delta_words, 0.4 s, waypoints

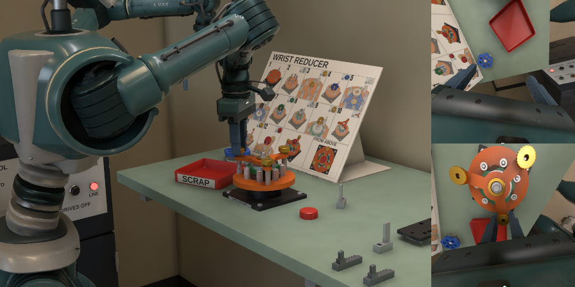R 38 441 1590, 1 100 1, -41 2 -91, 24. L -28 330 1807, 0 100 0, -99 0 -11, 110. Base. Camera 554, -1 26 97, 100 4 0

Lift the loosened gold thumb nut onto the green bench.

R left 1 tipnear 1 ccw 57 close 8 L right 0 tipaway 0 B499500500
